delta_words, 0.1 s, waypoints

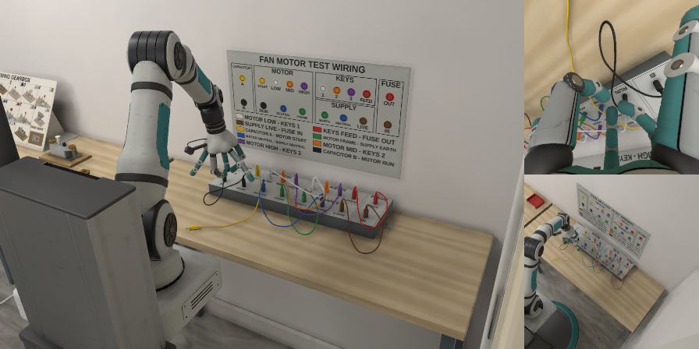R -139 693 1339, 15 99 -1, 49 -7 87, 17, tips 0 -16 133, 111 -36 131, 10 14 133, -9 13 133, -111 -36 130. Base. Camera 814, -2 46 89, 100 5 0

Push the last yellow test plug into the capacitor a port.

R left 30 down 8 near 54 tipnear 2 ccw 17 tipleft 5 open 1t500500500i502499499m500500500r499501500l500500500 B500500500
